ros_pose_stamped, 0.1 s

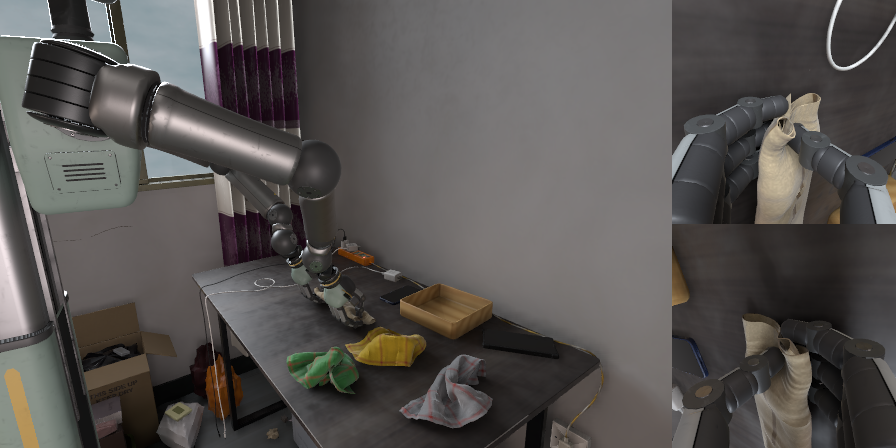R 610 -41 754, 50 6 -86, -86 -9 -50, 2, tips 0 -8 143, 23 7 145, 0 12 147, -23 8 146. L 591 150 754, 51 5 -86, 86 9 51, 3, tips 0 9 143, 23 -6 145, 0 -12 146, -23 -9 146. Base. Camera 146 -873 1255, 43 87 -23, 89 -45 -4
right_pose: {position: {x: 0.6101, y: -0.0411, z: 0.7542}, orientation: {x: -0.719, y: 0.644, z: -0.173, w: 0.194}}
right_gripper: {position: 0.0020}
right_thumb: {thumb_x: 0.0000, thumb_y: -0.0082, thumb_z: 0.1431}
right_index: {index_x: 0.0230, index_y: 0.0071, index_z: 0.1451}
right_middle: {middle_x: 0.0000, middle_y: 0.0115, middle_z: 0.1469}
right_ring: {ring_x: -0.0230, ring_y: 0.0080, ring_z: 0.1455}
left_pose: {position: {x: 0.5907, y: 0.1499, z: 0.7539}, orientation: {x: 0.646, y: 0.717, z: 0.194, w: 0.178}}
left_gripper: {position: 0.0031}
left_thumb: {thumb_x: 0.0000, thumb_y: 0.0092, thumb_z: 0.1428}
left_index: {index_x: 0.0230, index_y: -0.0062, index_z: 0.1450}
left_middle: {middle_x: 0.0000, middle_y: -0.0116, middle_z: 0.1464}
left_ring: {ring_x: -0.0230, ring_y: -0.0086, ring_z: 0.1460}
base: {forward: 0.0000, left: 0.0000, turn_left: 0.000}

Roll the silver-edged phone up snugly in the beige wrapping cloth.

right_pose: {position: {x: 0.6106, y: -0.0406, z: 0.7556}, orientation: {x: -0.719, y: 0.644, z: -0.172, w: 0.195}}
right_gripper: {position: 0.0115}
right_thumb: {thumb_x: 0.0000, thumb_y: -0.0161, thumb_z: 0.1456}
right_index: {index_x: 0.0230, index_y: 0.0126, index_z: 0.1465}
right_middle: {middle_x: 0.0000, middle_y: 0.0130, middle_z: 0.1465}
right_ring: {ring_x: -0.0230, ring_y: 0.0148, ring_z: 0.1472}
left_pose: {position: {x: 0.5907, y: 0.1495, z: 0.7549}, orientation: {x: 0.645, y: 0.718, z: 0.192, w: 0.176}}
left_gripper: {position: 0.0143}
left_thumb: {thumb_x: 0.0000, thumb_y: 0.0172, thumb_z: 0.1453}
left_index: {index_x: 0.0230, index_y: -0.0159, index_z: 0.1474}
left_middle: {middle_x: 0.0000, middle_y: -0.0147, middle_z: 0.1470}
left_ring: {ring_x: -0.0230, ring_y: -0.0165, ring_z: 0.1470}
base: {forward: -0.0002, left: 0.0000, turn_left: 0.000}
